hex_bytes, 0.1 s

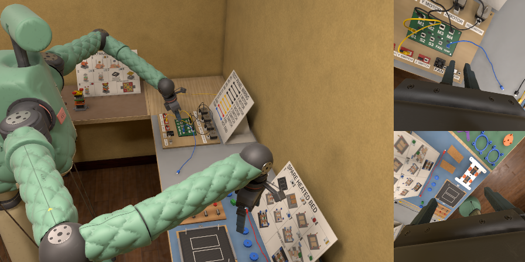R 165 813 756, 0 100 0, -49 0 -87, 110. L -84 1083 1718, 29 95 11, 37 -1 -93, 22. Base. Camera 1246, 1 56 83, 100 -2 0

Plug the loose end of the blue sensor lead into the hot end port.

80780180580080080000079F8F97DF81D694711CD8800800800
